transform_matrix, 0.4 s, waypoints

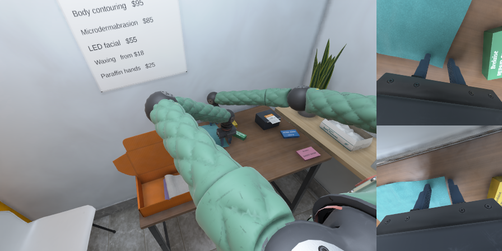R 1002 -114 18, 0 2 -100, -10 -100 -1, 39. L 792 -87 17, 0 1 -100, -10 -99 -1, 40. Base. Camera 100 354 856, 74 -22 -64, -38 -92 -12
right matrix: 0.995 -0.098 -0.001 1.002 -0.098 -0.995 0.015 -0.114 -0.003 -0.015 -1.000 0.018; gripper: 0.039
left matrix: 0.995 -0.104 -0.001 0.792 -0.104 -0.995 0.010 -0.087 -0.002 -0.010 -1.000 0.017; gripper: 0.040
base: 0.000 0.000 0.000

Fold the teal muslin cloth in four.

right matrix: 0.995 -0.098 -0.001 1.002 -0.098 -0.995 0.015 -0.114 -0.003 -0.015 -1.000 0.011
left matrix: 0.995 -0.104 -0.001 0.792 -0.104 -0.995 0.010 -0.086 -0.002 -0.010 -1.000 0.009
